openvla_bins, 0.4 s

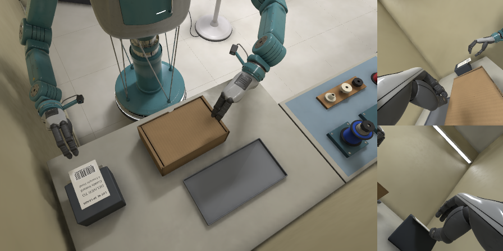R -315 71 663, 41 91 9, 29 -4 -96, 28, tips 15 25 124, 21 68 126, 4 68 125. L 81 -33 693, -40 67 62, 43 -46 78, 0, tips 15 -41 124, 21 -51 125, 4 -49 125. Base. Camera 742, 7 -46 -88

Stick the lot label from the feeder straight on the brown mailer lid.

134 138 129 128 128 128 74 128 129 128 128 127 128 128 127 128 128 128 128 128 128 128 0 128 128 128 128 128 128 128 128 128 128 128 128
